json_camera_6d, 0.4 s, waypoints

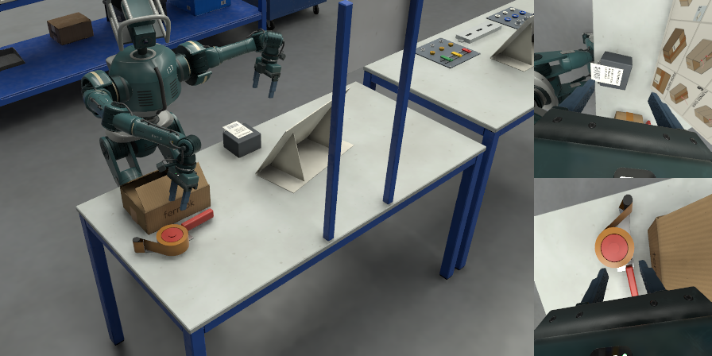R -299 80 2069, -24 89 40, -66 -45 61, 55. L -16 -355 2484, -20 87 46, 61 48 -63, 94. Base. Camera 1468, -1 -80 -60
{"right": {"position": [-0.299, 0.080, 2.069], "rotation": [-0.715, 0.116, -0.689, -0.657, -0.447, 0.606], "gripper": 0.055}, "left": {"position": [-0.016, -0.355, 2.484], "rotation": [0.766, -0.157, 0.623, 0.612, 0.476, -0.632], "gripper": 0.094}, "base": [0.000, 0.000, 0.000]}

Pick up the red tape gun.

{"right": {"position": [-0.265, 0.153, 2.161], "rotation": [-0.743, 0.406, -0.531, -0.669, -0.442, 0.598], "gripper": 0.055}, "left": {"position": [-0.016, -0.355, 2.483], "rotation": [0.766, -0.158, 0.623, 0.612, 0.476, -0.632], "gripper": 0.094}, "base": [0.000, 0.000, 0.000]}
